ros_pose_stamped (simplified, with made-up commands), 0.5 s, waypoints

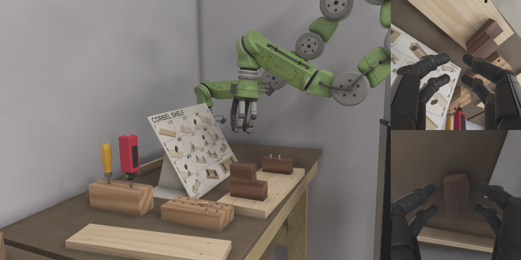R 578 -359 57, 0 0 -100, 19 98 0, 58, tips 18 -37 147, 18 37 147, -18 37 147, -18 -37 146. L 441 87 222, 14 4 -99, -26 97 0, 18, tips 19 17 146, 18 -17 147, -18 -17 147, -18 16 147. Base. Camera 481 1224 420, 9 -98 -17, -100 -9 -4
right_pose: {position: {x: 0.5775, y: -0.3586, z: 0.0573}, orientation: {x: -0.095, y: -0.996, z: 0.000, w: 0.002}}
right_gripper: {position: 0.0577}
right_thumb: {thumb_x: 0.0181, thumb_y: -0.0369, thumb_z: 0.1465}
right_index: {index_x: 0.0184, index_y: 0.0368, index_z: 0.1465}
right_middle: {middle_x: -0.0184, middle_y: 0.0368, middle_z: 0.1467}
right_ring: {ring_x: -0.0184, ring_y: -0.0369, ring_z: 0.1464}
left_pose: {position: {x: 0.4412, y: 0.0873, z: 0.2219}, orientation: {x: -0.129, y: 0.989, z: 0.009, w: 0.070}}
left_gripper: {position: 0.0175}
left_thumb: {thumb_x: 0.0186, thumb_y: 0.0167, thumb_z: 0.1464}
left_index: {index_x: 0.0184, index_y: -0.0169, index_z: 0.1467}
left_middle: {middle_x: -0.0184, middle_y: -0.0165, middle_z: 0.1469}
left_ring: {ring_x: -0.0184, ring_y: 0.0164, ring_z: 0.1470}
base: {forward: 0.0000, left: 0.0000, turn_left: 0.000}

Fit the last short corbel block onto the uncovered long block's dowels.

right_pose: {position: {x: 0.5781, y: -0.3589, z: 0.0418}, orientation: {x: -0.095, y: -0.996, z: 0.001, w: 0.000}}
right_gripper: {position: 0.0575}
right_thumb: {thumb_x: 0.0181, thumb_y: -0.0361, thumb_z: 0.1467}
right_index: {index_x: 0.0184, index_y: 0.0364, index_z: 0.1463}
right_middle: {middle_x: -0.0184, middle_y: 0.0373, middle_z: 0.1464}
right_ring: {ring_x: -0.0184, ring_y: -0.0364, ring_z: 0.1468}
left_pose: {position: {x: 0.4411, y: 0.0873, z: 0.2219}, orientation: {x: -0.129, y: 0.989, z: 0.009, w: 0.070}}
left_gripper: {position: 0.0177}
left_thumb: {thumb_x: 0.0189, thumb_y: 0.0160, thumb_z: 0.1463}
left_index: {index_x: 0.0184, index_y: -0.0172, index_z: 0.1467}
left_middle: {middle_x: -0.0184, middle_y: -0.0161, middle_z: 0.1469}
left_ring: {ring_x: -0.0184, ring_y: 0.0165, ring_z: 0.1472}
base: {forward: 0.0000, left: -0.0001, turn_left: 0.000}
